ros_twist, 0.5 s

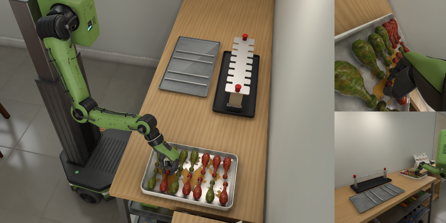R 589 -379 19, 3 -46 -89, 100 7 0, 7, tips 15 30 124, 16 61 126, 7 43 72, -10 40 64. Base. Camera 824 -1077 1200, -21 63 -74, 95 31 -1

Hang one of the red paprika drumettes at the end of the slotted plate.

twist: {linear: {x: 0.002, y: -0.008, z: 0.050}, angular: {x: -0.04, y: -0.01, z: 0.00}}
gripper: {position: 0.000}
thumb: {thumb_x: 0.000, thumb_y: 0.000, thumb_z: 0.000}
index: {index_x: 0.000, index_y: 0.000, index_z: 0.000}
middle: {middle_x: 0.000, middle_y: 0.000, middle_z: -0.003}
ring: {ring_x: 0.000, ring_y: 0.000, ring_z: -0.003}
cmd_vel: {linear: {x: 0.000, y: 0.000}, angular: {z: 0.000}}
